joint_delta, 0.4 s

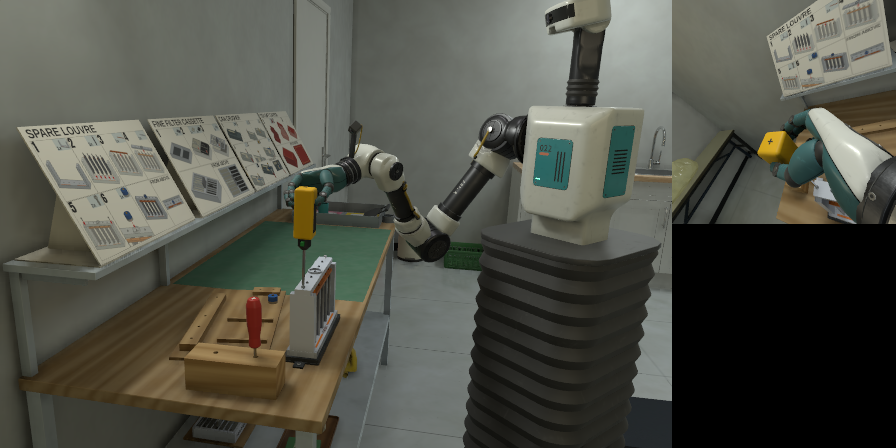R joints 18 22 125 19 -71 85, 554 -255 370, 64 65 -41, 71 -71 -2, 36, tips 15 21 124, 25 72 125, 6 72 125, -10 41 59, -19 35 60. Torso joints 446. Base. Camera 1118 667 580, -56 -80 -23, -82 57 2

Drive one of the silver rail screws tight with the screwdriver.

R499499498500498500486t504538485i497479494m499480493r500500499l501500500 B500500500
